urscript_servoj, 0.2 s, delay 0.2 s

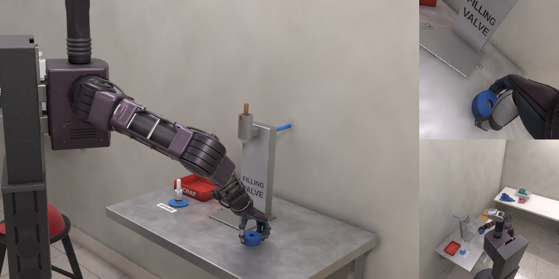R joints 72 47 -115 95 -154 32 -108, 505 -164 24, -1 0 -100, 94 34 -1, 48, tips 13 9 104, 18 70 105, 3 70 105, -11 63 102, -23 65 92. Torso joints 635. Base. Camera -78 -1536 775, 30 91 -29, 95 -30 3
servoj([1.2565, 0.8138, -2.0077, 1.6665, -2.6825, 0.5554, -1.8871])
rq_move(103)
set_thumb([0.013, 0.009, 0.104])
set_index([0.018, 0.070, 0.105])
set_middle([0.003, 0.070, 0.105])
set_ring([-0.011, 0.063, 0.102])
set_little([-0.023, 0.065, 0.092])
set_torso([0.635])
set_base([0.000, 0.000, 0.0000])

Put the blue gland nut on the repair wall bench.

servoj([1.2276, 0.8037, -1.9964, 1.6421, -2.7085, 0.5455, -1.8748])
rq_move(151)
set_thumb([0.013, 0.029, 0.101])
set_index([0.017, 0.059, 0.104])
set_middle([0.004, 0.063, 0.104])
set_ring([-0.011, 0.062, 0.102])
set_little([-0.023, 0.066, 0.092])
set_base([0.000, 0.000, -0.0001])
